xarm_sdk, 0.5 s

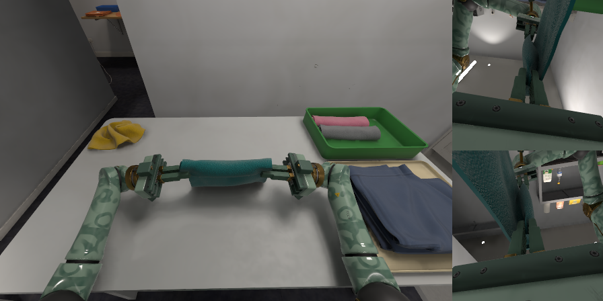R 488 -105 145, -4 98 17, -100 -3 -10, 7. L 487 108 145, 0 -99 17, 99 2 11, 8. Base. Head 0 45. Camera 192 0 522, 71 0 -71, 0 -100 0
right.set_servo_cartesian([488.5, -105.1, 145.2, -29.0, 78.6, 63.1])
right.set_gripper_position(52)
left.set_servo_cartesian([486.9, 107.8, 145.1, 33.9, 78.1, -55.4])
left.set_gripper_position(61)
base.move(0.0, 0.0, 0.0)
head.move(-0.1, 45.0)

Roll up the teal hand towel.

right.set_servo_cartesian([490.5, -105.5, 141.9, -69.9, 62.9, 24.5])
right.set_gripper_position(36)
left.set_servo_cartesian([486.1, 108.3, 141.8, 71.7, 62.4, -18.8])
left.set_gripper_position(45)
base.move(0.0, -0.1, 0.0)
head.move(0.0, 45.1)
